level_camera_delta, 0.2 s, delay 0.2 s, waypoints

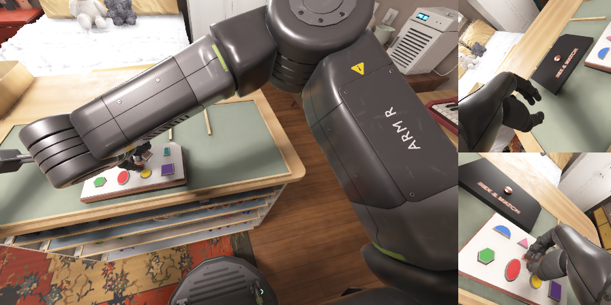R -220 360 234, -2 100 4, -22 -5 98, 4, tips 14 37 124, 24 56 126, 6 57 125, -10 43 56, -22 42 51. L -511 273 209, 0 100 1, -22 1 -98, 19, tips 15 -30 124, 23 -64 126, 6 -64 125, -10 -40 66, -22 -40 59. Base. Camera 416, 3 80 60, 100 -4 0

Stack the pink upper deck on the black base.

R500498500498500499496t503520493i497487495m500490495r500500500l501499500 L499501501t500500500i501500500m500500500r500500500l500500499 B500501500
